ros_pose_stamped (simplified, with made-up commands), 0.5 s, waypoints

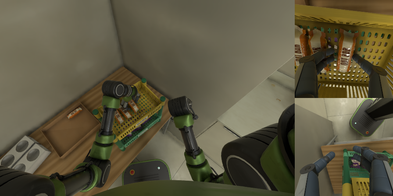R 365 -226 268, -1 0 -100, -64 77 0, 44, tips 0 -31 146, 12 30 146, -12 30 147. L 477 29 271, 0 0 -100, 52 -85 0, 44, tips 0 30 146, 12 -31 146, -12 -31 146. Base. Camera 99 -10 971, 50 -7 -86, -14 -99 0
right_pose: {position: {x: 0.3647, y: -0.2264, z: 0.2679}, orientation: {x: 0.340, y: -0.940, z: 0.001, w: 0.003}}
right_gripper: {position: 0.0442}
right_thumb: {thumb_x: 0.0000, thumb_y: -0.0310, thumb_z: 0.1456}
right_index: {index_x: 0.0115, index_y: 0.0303, index_z: 0.1464}
right_middle: {middle_x: -0.0115, middle_y: 0.0303, middle_z: 0.1469}
left_pose: {position: {x: 0.4773, y: 0.0287, z: 0.2705}, orientation: {x: -0.962, y: -0.272, z: 0.002, w: 0.002}}
left_gripper: {position: 0.0439}
left_thumb: {thumb_x: 0.0000, thumb_y: 0.0299, thumb_z: 0.1457}
left_index: {index_x: 0.0115, index_y: -0.0311, index_z: 0.1463}
left_middle: {middle_x: -0.0115, middle_y: -0.0310, middle_z: 0.1463}
base: {forward: 0.0000, left: 0.0000, turn_left: 0.000}

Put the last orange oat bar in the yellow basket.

right_pose: {position: {x: 0.3647, y: -0.2263, z: 0.2680}, orientation: {x: 0.340, y: -0.940, z: 0.001, w: 0.003}}
right_thumb: {thumb_x: 0.0000, thumb_y: -0.0318, thumb_z: 0.1458}
right_index: {index_x: 0.0115, index_y: 0.0308, index_z: 0.1467}
right_middle: {middle_x: -0.0115, middle_y: 0.0302, middle_z: 0.1468}
left_pose: {position: {x: 0.4776, y: 0.0284, z: 0.3361}, orientation: {x: -0.962, y: -0.273, z: 0.000, w: 0.001}}
left_gripper: {position: 0.0423}
left_thumb: {thumb_x: 0.0000, thumb_y: 0.0300, thumb_z: 0.1455}
left_index: {index_x: 0.0115, index_y: -0.0294, index_z: 0.1473}
left_middle: {middle_x: -0.0115, middle_y: -0.0293, middle_z: 0.1473}
base: {forward: 0.0001, left: -0.0001, turn_left: 0.000}
